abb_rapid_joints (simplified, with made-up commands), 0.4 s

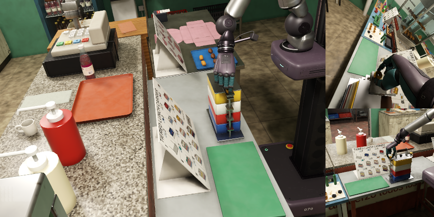R joints 0 24 30 108 32 30 -74, 439 282 251, 0 0 -100, 27 96 0, 11, tips 13 28 124, 17 64 125, 7 43 71, -10 40 64, -21 40 57. Torso joints 757. Base. Camera 688 1254 872, 1 -83 -56, -99 7 -13
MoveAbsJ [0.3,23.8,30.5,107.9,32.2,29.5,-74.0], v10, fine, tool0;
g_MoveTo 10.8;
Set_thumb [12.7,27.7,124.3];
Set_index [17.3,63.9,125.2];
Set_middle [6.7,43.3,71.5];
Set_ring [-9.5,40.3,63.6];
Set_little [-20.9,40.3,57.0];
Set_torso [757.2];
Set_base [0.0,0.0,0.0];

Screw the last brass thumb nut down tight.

MoveAbsJ [0.3,23.7,30.4,108.0,32.2,29.5,-74.0], v10, fine, tool0;
g_MoveTo 18.9;
Set_thumb [16.0,22.1,124.0];
Set_index [14.8,69.5,125.1];
Set_middle [6.7,43.2,71.1];
Set_ring [-9.6,40.3,63.7];
Set_little [-21.1,40.4,56.5];
Set_base [-0.1,0.0,0.0];
